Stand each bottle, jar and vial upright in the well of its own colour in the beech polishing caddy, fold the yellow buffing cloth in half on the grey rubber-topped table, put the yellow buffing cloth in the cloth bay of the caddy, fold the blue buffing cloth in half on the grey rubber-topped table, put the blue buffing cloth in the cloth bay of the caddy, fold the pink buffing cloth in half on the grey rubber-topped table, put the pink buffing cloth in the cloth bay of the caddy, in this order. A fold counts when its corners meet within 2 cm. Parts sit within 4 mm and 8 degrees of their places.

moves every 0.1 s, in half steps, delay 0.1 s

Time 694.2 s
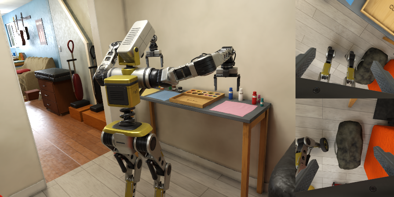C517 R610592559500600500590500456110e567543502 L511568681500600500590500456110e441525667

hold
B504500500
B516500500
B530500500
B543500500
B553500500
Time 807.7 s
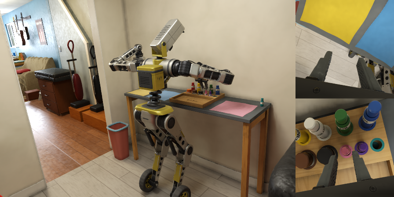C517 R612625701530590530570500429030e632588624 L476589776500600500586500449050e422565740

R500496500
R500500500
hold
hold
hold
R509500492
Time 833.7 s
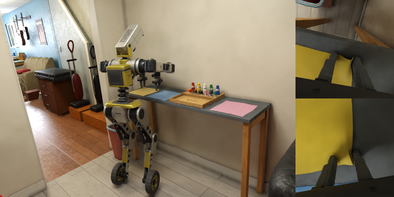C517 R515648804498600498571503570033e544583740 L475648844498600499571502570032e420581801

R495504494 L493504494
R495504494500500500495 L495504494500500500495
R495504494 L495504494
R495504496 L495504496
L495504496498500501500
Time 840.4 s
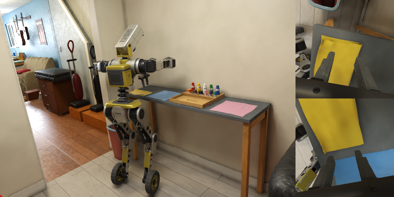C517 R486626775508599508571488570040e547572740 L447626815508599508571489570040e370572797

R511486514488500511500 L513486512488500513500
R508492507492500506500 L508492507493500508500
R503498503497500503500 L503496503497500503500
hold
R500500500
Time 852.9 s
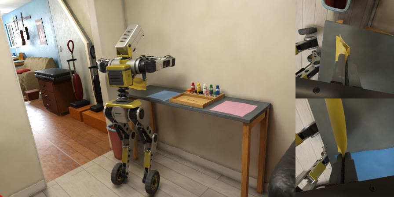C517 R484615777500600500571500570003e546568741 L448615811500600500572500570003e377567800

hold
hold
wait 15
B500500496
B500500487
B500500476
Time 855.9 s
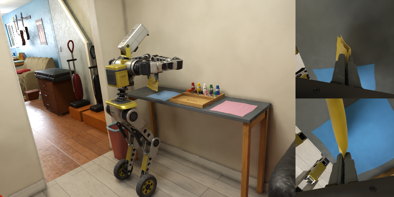C517 R515615753500600500594500533003e557568695 L497615800500600500594500534003e429568820

B500500428
B500500432
B500500438
B500500446
B500500454
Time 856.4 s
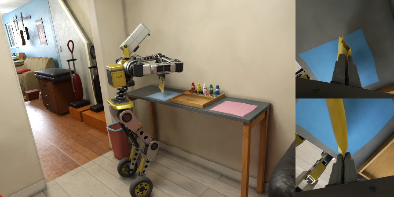C517 R529615733500600500600500507003e553568665 L524615782500600500600500507003e463568820

L499500502 B500500464
B500500474
R498500501 L498500501 B500500485
L497500503
R499500502
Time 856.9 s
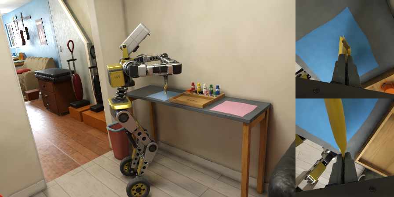C517 R533615722500600500600500494003e548568652 L534615772500600500600500494003e478568817

hold
hold
hold
hold
hold
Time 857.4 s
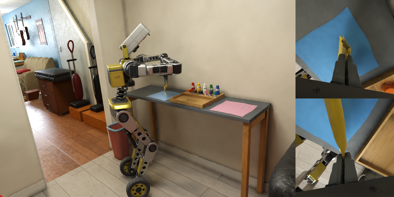C517 R533615723500600500600500494003e548568653 L534615773500600500600500494003e478568817

R500500500
hold
hold
hold
hold
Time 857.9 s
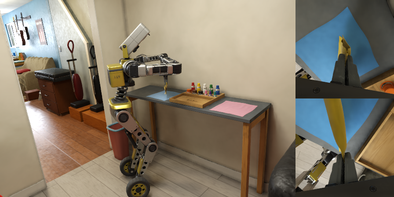C517 R533615723500600500600500494003e548568653 L534615773500600500600500494003e478568817

R506500493500498500500 L502500494500498500500
R512500487500494500500 L502500486500496500500
R520500475500492500500 L505500476500492500500
R529500465500488500500 L506500464500486500500
R540498455500482500500 L508498452500482500500
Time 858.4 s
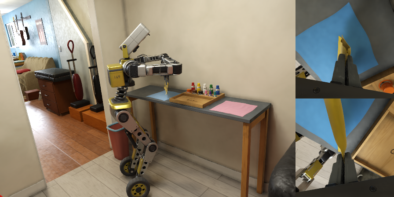C517 R536615718500600500600500500003e549568649 L535615769500600500600500500003e480568816

R549498448500478500500 L511498443500480500500
R552500442498476499500 L512498437500476500500
R555500439498476499500 L511500432500474500500
R555498439500474500500 L512500431500474500500
R555498441500474500500 L513498429500474500500
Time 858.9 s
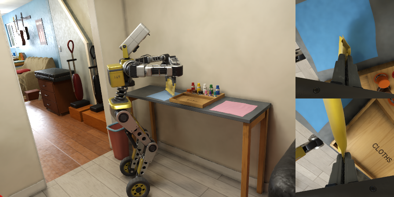C517 R550614703500600500598500521003e548569634 L538615752500600500598500522003e491568808

R554498443498474499500 L513498429500476500500
R556498443498474499500 L515500427500476500500
R556500443501476498500 L518500426500474500500
R556500443501476498500e487494461 L518500424499476498500
R554500443500476500500e487490465 L520500425499478498500
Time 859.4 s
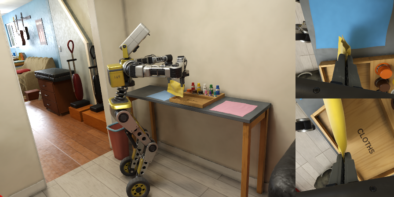C517 R565614687500600500590500544003e545569620 L542614731499600501590500544003e504568794

R554500445500478500500 L523500428500478500500
R556500445500480500500 L528500427500480500500
R556500445498482499500 L528500427500482500500
R551502448498484499500 L528502431500484500500
R548502451501486498500 L529502436499486498500
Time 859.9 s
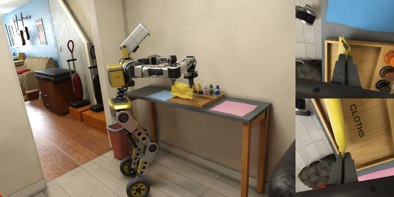C517 R580614672500600499580501560003e541568612 L549614710499600501580500561003e514567775

R541502460501488498500 L525502445499488498500
R532502468498490499500 L519502458500490500500
R521500477498492499500 L515500471500494500500
R514500487 L509500482501496498500
R508500494501498498500 L505500491
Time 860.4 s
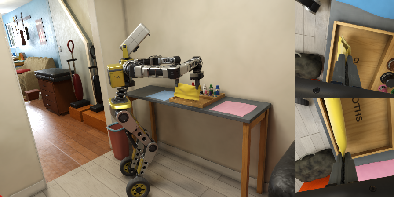C517 R589615662500600499574500568003e540568610 L554615698500600501574500568003e517566760

hold
hold
hold
hold
hold
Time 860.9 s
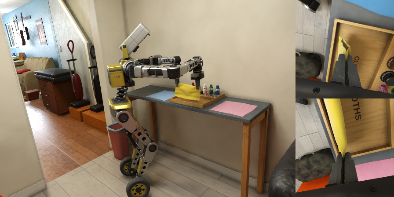C517 R590615662501600499573500568003e540568610 L555615698500600501573499568003e517566759

hold
hold
hold
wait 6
R500500500499498502500 L500502500499498502500
R500508500501496502500 L500508500498496501500
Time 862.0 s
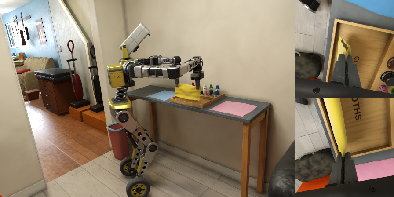C517 R590615662501600499573500568003e540568610 L555615698500600501573499568003e517566759

R500518500502494501500 L498518499498496499500
R500528500 L499526502501496498500
R501532502 L501532502
R503534503498500501500 L505534504499500502500
R507532506 L508532507497500503500
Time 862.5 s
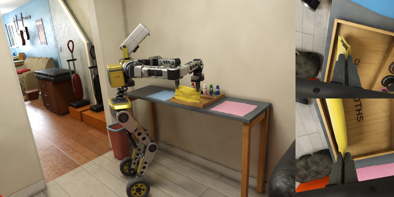C517 R590620662500600500571500570003e540570610 L555620698500600500571500570003e517569759

R511528512498500501500 L511528512497500503500
R516526517497500503500e514502531 L516526517497500503500
R521524521497500503500 L521524521497500503500
R526524524497500503500 L524526524497500503500
R526528526495498503500 L526528526497500503500
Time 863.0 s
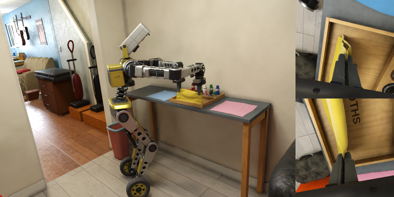C517 R594628666497600498571504570003e543572617 L559628701497600498571504570003e517573760

R527530529 L527530529495498503500
R528532527498500501500 L528532527
R526534524497500503500 L526532524497500503500
R523532521497500503500 L523532521497500503500
R521530521497500503500 L519530520497500503500
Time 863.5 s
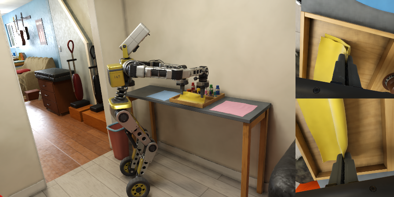C517 R601637673494600494571508570003e547576633 L566637709494600494571509570003e516578760

R516526515496500501500 L514526515497500503500
R510524509496500501500 L509522511
R507516506497500503500 L507518506498500501500
R505510506497500503500 L505512504497500503500
hold
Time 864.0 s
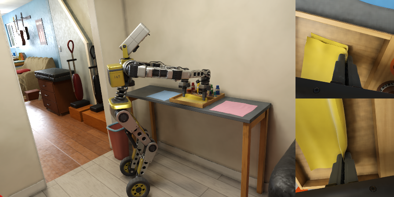C517 R605644677491599491571513569003e548578647 L570643712491599491571512570003e516581758

hold
hold
hold
R503498503500500500511 L503498505500500500511
R507496506500500500523 L506496508500500500523
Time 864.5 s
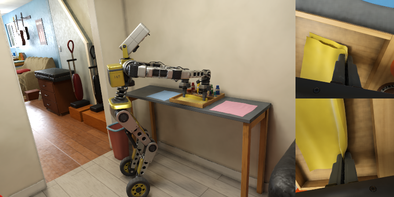C517 R605644677490599491571513569003e547579649 L570644713490599491571514569003e516581757

R510494509 L510494509
R510494509500500500510 L510494507500500500510
R510492509 L508492507
R508490509 L506490508
R505486506 L505486506
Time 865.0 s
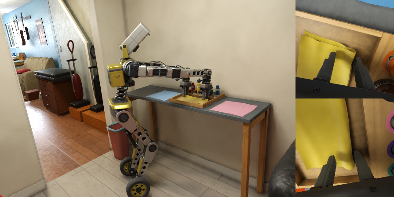C517 R607643679490599491571513569036e547577657 L572643715490599491571514569036e516580757

R501478502 L503478503
R500460500 L502460501
R499448498 L498446499501500498500
R494448492503500497500 L490448493503500497500
R486454483508500494500 L483454487506500493500
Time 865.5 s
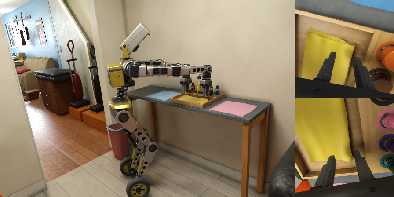C517 R608634680491599490571513569036e548573655 L573634715491599491571513570036e517575759

R482456476509500492500e502482401 L478456483509500492500
R478454475509500490500e496480407 L475456480511500491500
R477462479510500493500e491486422 L476462483509500492500
R484474483508500494500 L481474486506500495500
R492486491 L490486493503500497500
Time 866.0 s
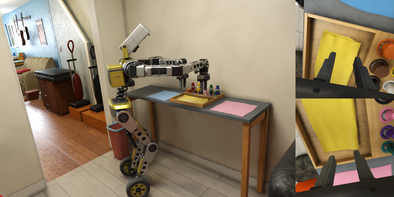C517 R603622674499600498571502570036e547569630 L567622711499600498571502570036e517569763

L497496497
R498500499
hold
hold
R492500506500502500500 L495498509500504500500
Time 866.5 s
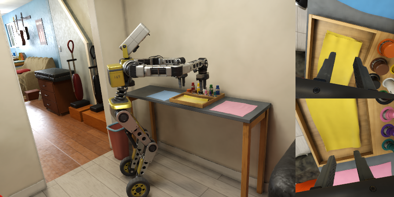C517 R602620673500600500571500570036e547568627 L565620710500600500571500570036e517568763

R481498515500506500503 L487496521500508500504
R467494526500510500500 L480494540500512500500
R454494537502514501503 L471492556500516500505
R440492547502518501500 L463490570500522500500
R432490553500520500500 L456490579499526502504
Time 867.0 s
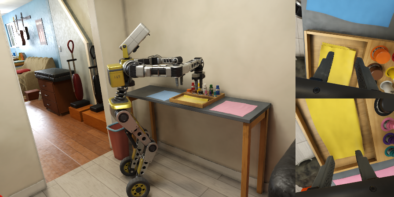C517 R593619680500600500578500563042e546569625 L560618720501600500579500562043e514568773

R428490554500520500500 L455488583499526502500
R428492554500522500505e504496514 L456488581502526501500
R428492554499522502500e504494516 L460490572502524501500
R430492554499520502500 L467492561499520502503
R438492548502518501500 L476494545499514502500
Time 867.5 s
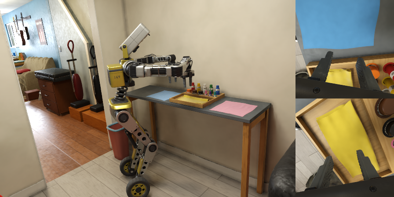C517 R573616695500600500589500546047e547568628 L549615742501600500591499541050e503567795

R446494541502516501503 L483498528502508501500
R463496527499512502500 L492500512502504501500
R477498516499508502500
R490498507
hold
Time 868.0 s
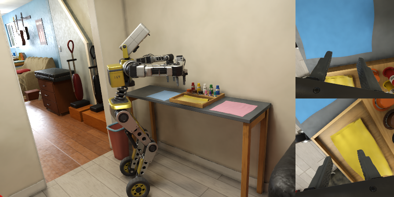C517 R562615703500600500594500535050e548569633 L546615747500600500594500535050e499567801

hold
hold
B500500504
B500500516
B500500533
R499500504 L499500504 B500500548
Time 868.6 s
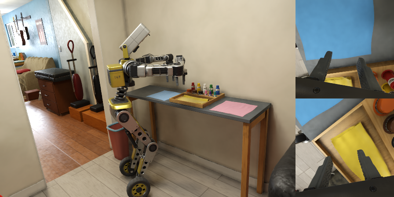C517 R562615707500600500592500539050e549569635 L544615750500600501592500539050e497567802

B500500558
R499500502 B500500564
B500500565
B500500560
B500500550
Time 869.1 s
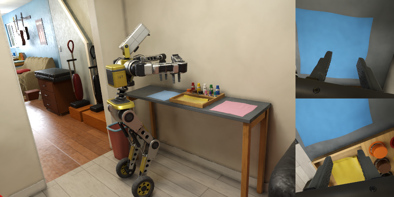C517 R556615734500600500581500559050e560569660 L528615771500600500581500559050e471567811

B500500537
B500500521
R501500498
L502500499
hold
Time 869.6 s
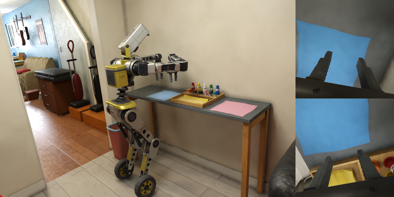C517 R551615744500600500575500566050e563569673 L521615779500600500575500566050e457567813

R500500500
hold
hold
R505508504 L505508504
R510520509 L510520509
R518536518 L518536518499500502500
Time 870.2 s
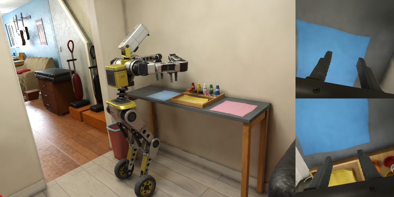C517 R552615744500600500575500566050e563569673 L521615779500600501575500566050e458567812

R524548524498500501500 L524548524498500501500
R533562530 L533562530498500501500
R536572533499500502500 L536572533
R533576530499502502500 L533576530499502502500
R526576524 L526576526
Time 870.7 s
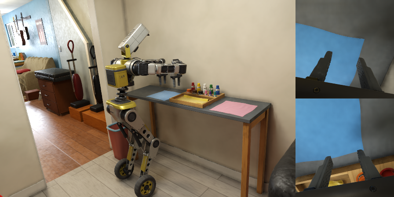C517 R559630751498600499575502566050e561576680 L529630786498600499575502566050e461574810

R516566515 L516566515
R507554506 L507552506
R501536502 L502534501
R500520500 L500522500
R500512500 L500514500
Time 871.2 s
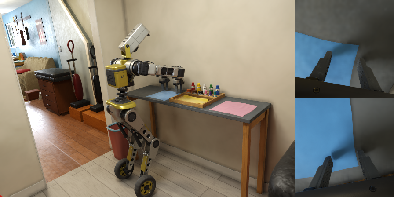C517 R563646755498600498575503566050e557583684 L533646790497600499575503566050e464581807

R500510500 L500510500
R500506500 L500506500
hold
hold
R499502498500500500495 L498502499498500499495
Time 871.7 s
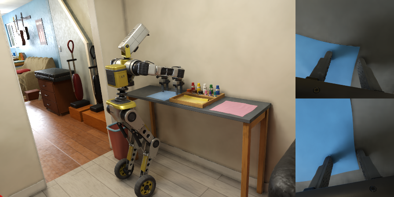C517 R563648755498600499575502566050e557584684 L533648790498600499575502566050e464582806

R497502497500500500490e502494499 L497502497498500499490
R495502496 L495502496
R497502497500500500493 L495502496500500500493
R495502494 L495502494
R497502495500500500496 L495502496500500500496
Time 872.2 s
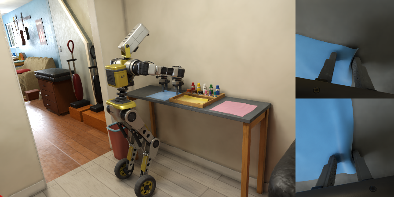C517 R562648754498600499575502566033e558583683 L532648789498600498575502566032e464582807

R495502494 L495502496
R495502496500500500495 L495504496500500500495
R495502496 L495502494
R497502497500500500495 L495502494499500502495
R495502496 L495502494
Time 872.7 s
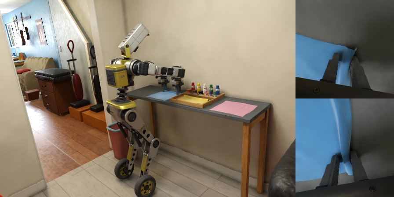C517 R561648753498600499575502566019e558584682 L531648788498600498575502566018e463582807

R497502497500500500493 L495504496500500500494
R495502494 L495502496
R497502497500500500496 L495502496500500500495
R495502496 L495504494
R495504494498500501500 L495504496
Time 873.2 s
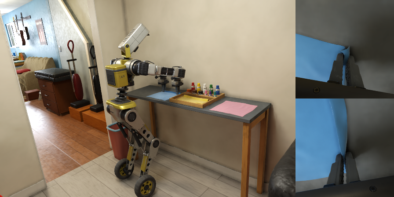C517 R560648752498600499575502566007e558584681 L530648787498600499576502565009e462582808

R493504494 L493504494
R493504494
L495504496
hold
hold
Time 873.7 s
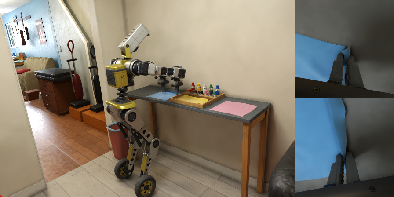C517 R559648751498600499575502566007e559584680 L529648786499600499576502565009e462582808

hold
R497496497500500500500 L497496497
R495488494 L495486496
R493478494501500498495 L493478496501498498500
R493472494 L492474493503500497500
R490470491503500497500 L490470491503500497500
